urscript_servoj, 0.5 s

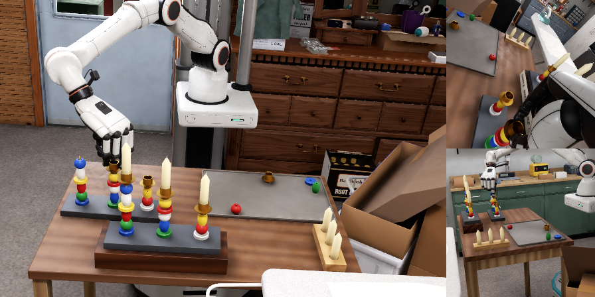R joints 40 49 61 8 97 -139, 641 -315 169, 0 2 -100, 51 86 2, 9, tips 17 45 176, 25 86 178, 10 63 99, -14 59 88, -31 58 79. Torso joints 536. Camera 1935 -220 874, -88 14 -45, 12 99 8
servoj([0.6977, 0.8555, 1.0561, 0.1470, 1.6918, -2.4195])
rq_move(239)
set_thumb([0.017, 0.045, 0.176])
set_index([0.025, 0.086, 0.178])
set_middle([0.010, 0.063, 0.099])
set_ring([-0.014, 0.059, 0.088])
set_little([-0.031, 0.058, 0.079])
set_torso([0.536])

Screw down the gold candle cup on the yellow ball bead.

servoj([0.6980, 0.8540, 1.0582, 0.1471, 1.6900, -2.4186])
rq_move(225)
set_thumb([0.016, 0.041, 0.176])
set_index([0.027, 0.090, 0.178])
set_middle([0.010, 0.063, 0.098])
set_little([-0.030, 0.058, 0.079])
